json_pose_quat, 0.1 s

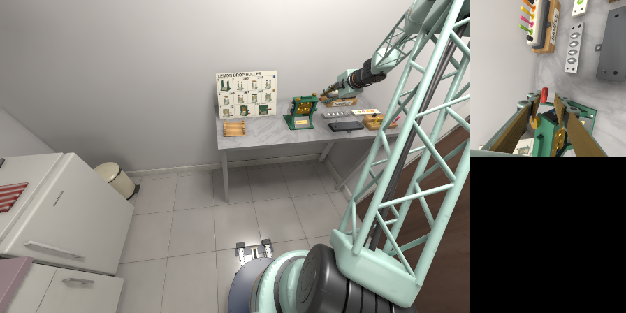R 955 -492 183, 66 2 -75, -75 0 -66, 37. Base. Camera 57 201 742, 64 -8 -76, -12 -99 0
{"arm": {"position": [0.955, -0.492, 0.183], "rotation": [0.255, -0.665, 0.659, -0.243], "gripper": 0.037}, "base": [0.000, 0.000, 0.000]}

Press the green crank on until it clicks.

{"arm": {"position": [0.976, -0.499, 0.173], "rotation": [0.244, -0.665, 0.664, -0.241]}}
